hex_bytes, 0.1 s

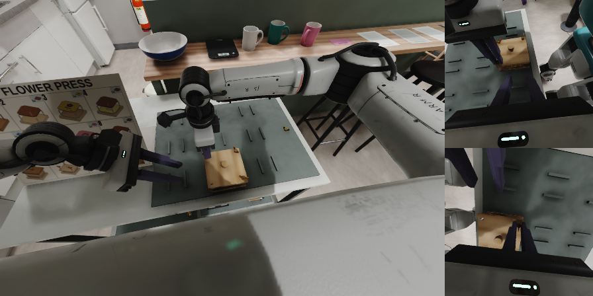R -53 444 264, 0 100 0, -19 0 98, 12. L -133 405 175, 64 76 12, 19 0 -98, 38. Base. Head -10 57. Camera 524, 0 84 54, 100 0 0

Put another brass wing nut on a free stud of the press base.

800800809800800800EEF800800800800800800B36800800800800800
